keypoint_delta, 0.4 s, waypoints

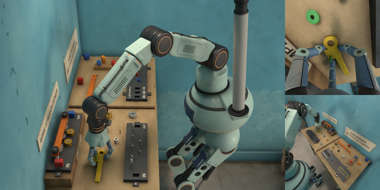R -169 1117 1094, -1 100 -1, 57 0 -82, 44, tips 0 -29 147, 22 13 146, -30 17 147. Base. Camera 1132, 0 59 81, 100 -1 0

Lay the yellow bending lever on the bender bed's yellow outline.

R500492500513500482487500519t500528488i471482481m531482484 B500500500
